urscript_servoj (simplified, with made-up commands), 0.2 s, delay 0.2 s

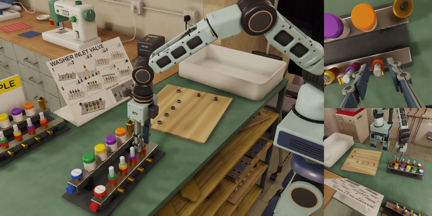R joints -57 48 -19 79 14 51 26, 470 419 99, 8 1 -100, 18 -98 1, 40. Torso joints 438. Base. Camera -138 1042 765, 54 -66 -52, -78 -63 -1
servoj([-0.9903, 0.8383, -0.3261, 1.3822, 0.2381, 0.8967, 0.4533])
rq_move(181)
set_torso([0.438])
set_base([0.000, 0.000, 0.0000])

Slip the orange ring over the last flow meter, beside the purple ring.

servoj([-0.9982, 0.7657, -0.3394, 1.3352, 0.2108, 1.0135, 0.4717])
